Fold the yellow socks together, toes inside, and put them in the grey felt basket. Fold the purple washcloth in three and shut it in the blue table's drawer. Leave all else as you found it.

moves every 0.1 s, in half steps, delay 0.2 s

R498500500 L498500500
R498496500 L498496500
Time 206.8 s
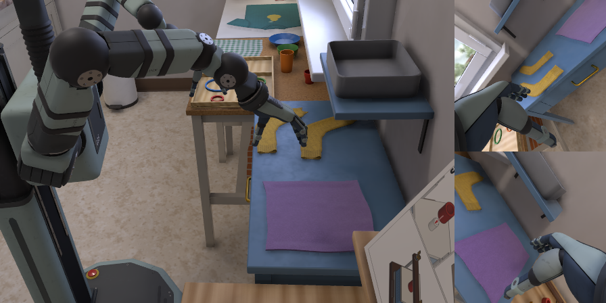C533 R524626458499600500599501511080t513490603i518589604m503590605r489590602e443557417 L481642554501600500401501490081t513510603i518411604m503411605r489410602e412569596

R498488500e500488500 L498488500e500488500
R498474500e500474500 L498476500e502474500
R498462500e500462500 L498464500e502462500
R498454500e498458500 L498454500e498458500
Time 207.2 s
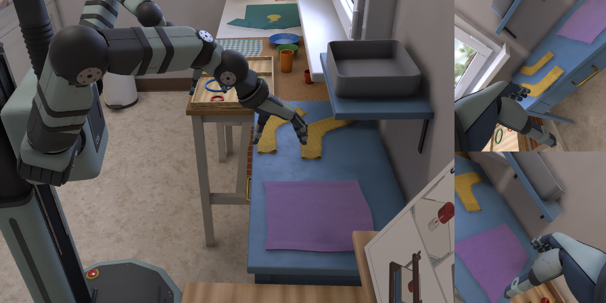C533 R524622458499600500599501511080t513490603i518589604m503590605r489590602e443554418 L481639554501600500401501490081t513510603i518411604m503411605r489410602e412566596

R498450500e498458502 L498448500e494456499
R498454500e498458502 L498454498e498458500
R498460500e500458500 L498460498e502458498
R498462498e500460498 L498462500e502458500
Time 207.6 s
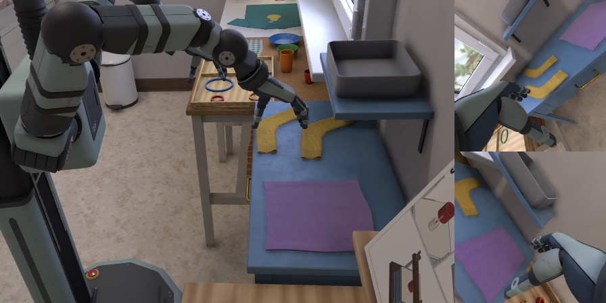C533 R524612458499600500599501511080t513490603i518589604m503590605r489590602e442545418 L481628554501600500401501490081t513510603i518411604m503411605r489410602e411557596

R498460498e500460498 L498460500e500460500
R496458499e500460500 L498458500e500460500
R496458499e500460500 L498458500e500460500
R498460500e500460500 L498460500e500460500
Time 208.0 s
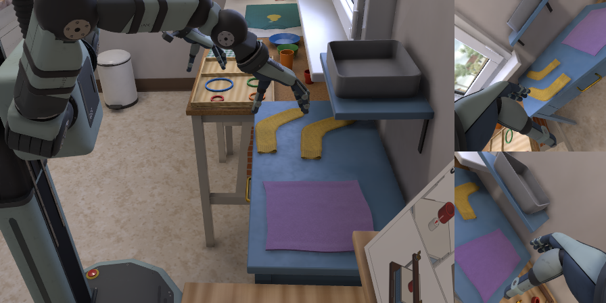C533 R524603458499600500599501511080t513490603i518589604m503590605r489590602e442536418 L481619554501600500401501490081t513510603i518411604m503411605r489410602e411548596

R498464500e502460500 L498464500e500460500
R498462500e502460500 L498462500e502460500
R498460500e500458500 L498460500e502458500
R498458500e500458500 L498458500e500458500
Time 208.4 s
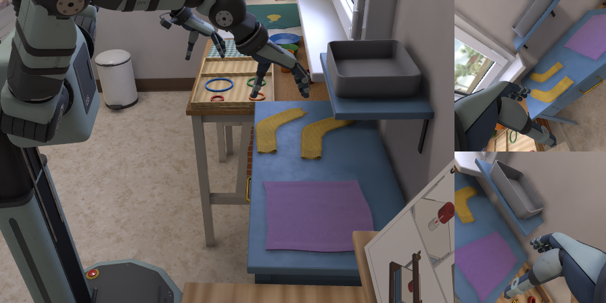C533 R524594458499600500599501511080t513490603i518589604m503590605r489590602e442527418 L481610554501600500401501490081t513510603i518411604m503411605r489410602e411538596

R498462500e502460500 L498462500e502458500
R498472500e504462499 L498472500e508462501
R498484500e504476499 L498484498e506476501
hold
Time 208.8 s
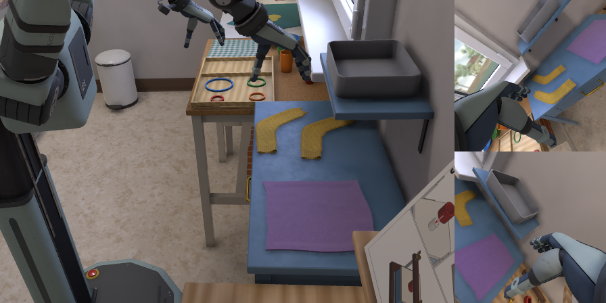C533 R524586458499600500599501511080t513490603i518589604m503590605r489590602e443518418 L481602554501600500401501490081t513510603i518411604m503411605r489410602e412530596

L496500499
hold
hold
hold
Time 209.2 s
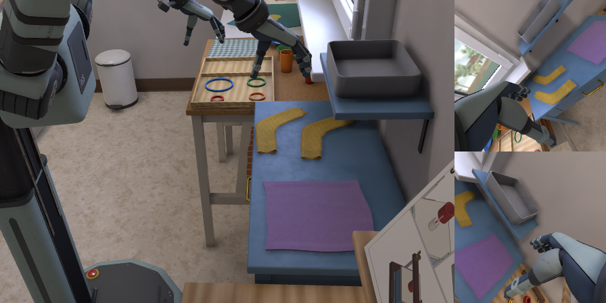C533 R524585458499600500599501511080t513490603i518589604m503590605r489590602e443517417 L481602554501600500401501490081t513510603i518411604m503411605r489410602e412529596

B503501498
B512506492
B525513483
R506504503 B536518476
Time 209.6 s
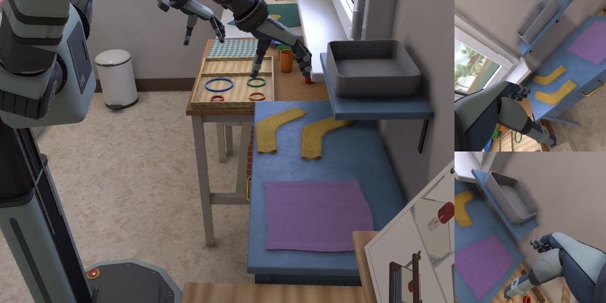C533 R524585458499600500599501510080t513490603i518589604m503590605r489590602e443517418 L481601554501600500400501490081t513510603i518411604m503411605r489410602e413529596

B541520473
B540520474
B533517478
B522511485
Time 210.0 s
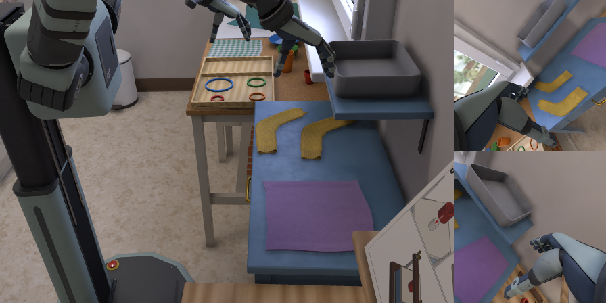C533 R539586457499600500600501502080t513490603i518589604m503590605r489590602e455517423 L505602557500600500400500498081t513510603i518411604m503411605r489410602e440529604

hold
hold
hold
hold
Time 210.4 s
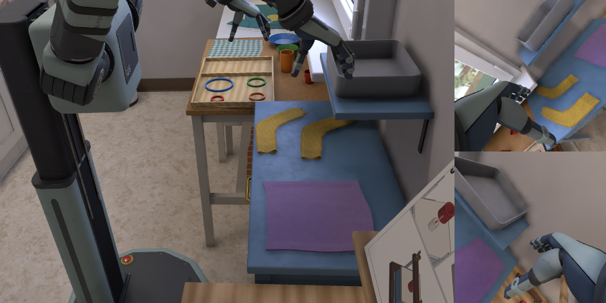C533 R543585456499600500600501499080t513490603i518589604m503590605r489590602e458517425 L511602556501600500400501501081t513510603i518411604m503411605r489410602e448529606

hold
hold
hold
hold
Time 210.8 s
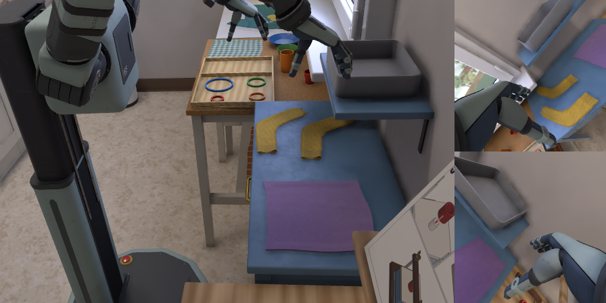C533 R543586456499600500600501499080t513490603i518589604m503590605r489590602e458517425 L511602556501600500400501501081t513510603i518411604m503411605r489410602e448529606

E502502
E512512
R500502500 E523525
E525528
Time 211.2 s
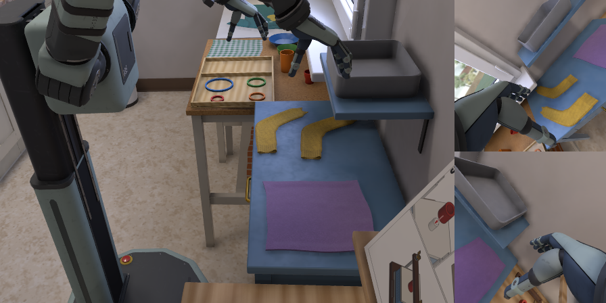C533 R543585456499600500600501499080t513490603i518589604m503590605r489590602e458517425 L511602556501600500400501501081t513510603i518411604m503411605r489410602e448529606

hold
hold
hold
hold
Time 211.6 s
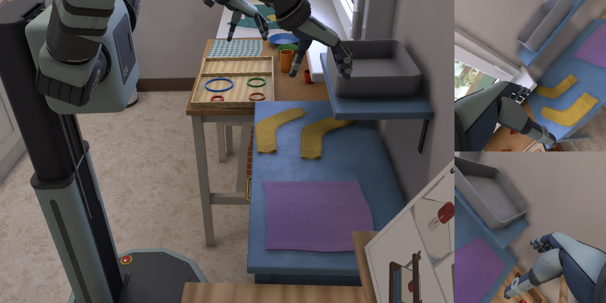C533 R543586456499600500600501499080t513490603i518589604m503590605r489590602e458517425 L511602556501600500400501501081t513510603i518411604m503411605r489410602e448529606

hold
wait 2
R496514512500494500500t500503501i500497501m500497500r500497500 L504512501500502500500t500497501i500503501m500503500r500503500
R496530528500488500500t500506501i500494501m500493500r500493500 L510524501500506500500t500494501i500506501m500507500r500507500e521524511
R498550546500480500500t500509501i500491501m500490500r500491500 L518540502500508498500t500491501i500509501m500510500r500510500e534542521
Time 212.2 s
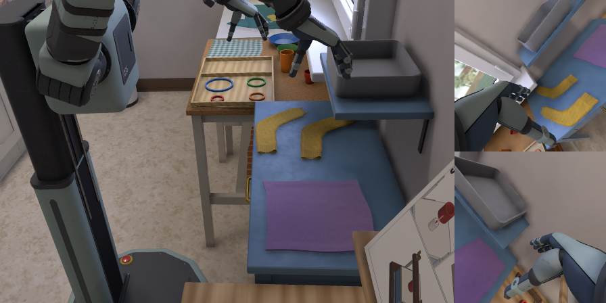C533 R542587457499600500600501501080t513490603i518589604m503589605r489589602e458517425 L511603556501600500400501502081t513510603i518411604m503411605r489411602e448529606

R496568562500472500500t500511500i500490500m500489500r500490500 L524554503498510498500t500489500i500510500m500511500r500510500
R495576570500470500500t500511500i500490500m500489500r500489500 L526560503498514498500t500489500i500510500m500511500r500511500
R492578572500470498500t500511500i500489500m500489500r500489500 L526560503501514496500t500489500i500511500m500511500r500511500
R492576572500468498500t500511500i500489500m500489500r500489500 L526560503501514496500t500489500i500511500m500511500r500511500e525534507
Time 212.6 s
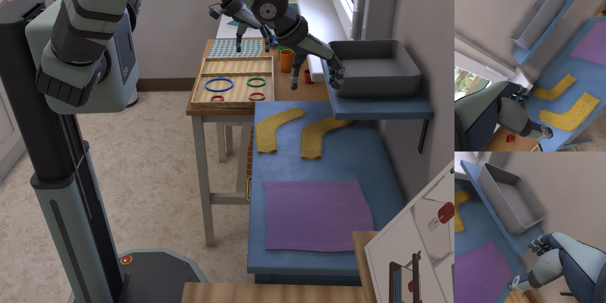C533 R542598467499600500599501517064t513501605i518578605m503578605r490579602e463520426 L516612557501600499400501508064t513499605i518422605m503422605r490421602e454536609

R492580572500468500500t500511500i500489500m500489500r500489500 L526562501498514498500t500489500i500511500m500511500r500511500e525536507
R495580570500468500500t500503500i500496500m500495500r500494500 L528562502498514498500t500499500i500501500m500502500r500506500
R495578570500468500500t500508499i500496499r500494500 L528562504499512496500t500491499i500504499m500502499r500505500
R492578572500468498500t500499500i500498500m500499500r500499500 L526562503499512496500t500501500i500502500m500502500r500501500
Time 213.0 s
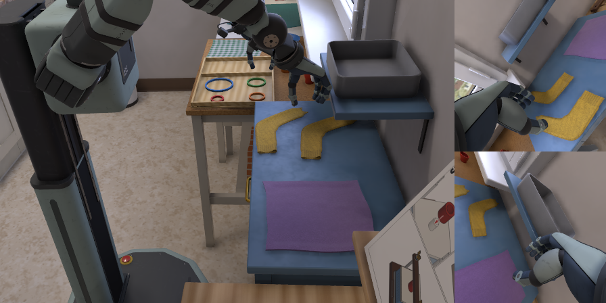C533 R541616483499600499592501540038t513513605i518564606m503565605r490565602e474527432 L522625557503600499402503519039t513487605i518435606m503435605r490435602e460544611

R492578572502468498500t500502500i500496500m500496500r500497500 L526562503498514498500t500497500i500505500m500505500r500503500
R492578572502468500500t500501500i500499500m500499500r500498500 L528562502498514498500t500497500i500504500
R495578570500468500500t501515497i500493498m500496499 L528560502499514496500t500491499i500504500m500501500
R495578570500468498500t500501500i500499500m500498500 L526560501501514496500t501479495i500510498m500504499r500501500
